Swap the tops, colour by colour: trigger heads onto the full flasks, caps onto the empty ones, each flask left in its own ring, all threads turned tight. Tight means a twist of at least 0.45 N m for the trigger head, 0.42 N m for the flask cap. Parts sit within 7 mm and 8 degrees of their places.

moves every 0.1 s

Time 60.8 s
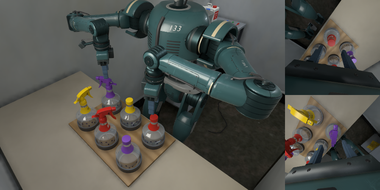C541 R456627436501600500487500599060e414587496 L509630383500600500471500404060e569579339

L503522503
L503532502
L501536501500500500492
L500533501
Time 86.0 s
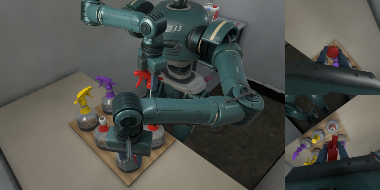C541 R505605384500600500545500411032e452557435 L490627322500600500401500515032e561586340

R515516500500490499500
R505512499500495500500
R501504500500498500500
R500500500
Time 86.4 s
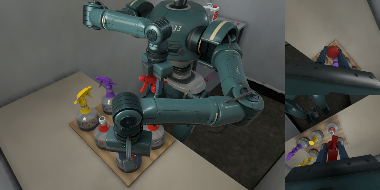C541 R510610384500600500554500416032e454559433 L490627322500600500401500515032e561586340

hold
R500501500
R503505502
R506511504
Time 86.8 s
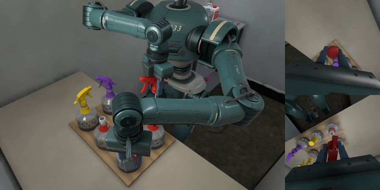C541 R510611384500600500554500416032e454560433 L490627322500600500401500515032e561586340

R505521503
R501530500
R497539499
R496543499499500500500e495517498
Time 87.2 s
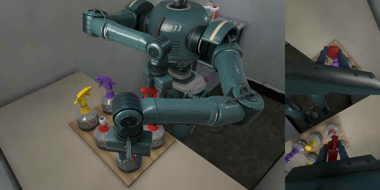C541 R511623384500600501554500416032e453565432 L490627322500600500401500515032e561586340

R496541499498500500500
R496535499497500500500
R497530500496500499500
R498526501494500499500
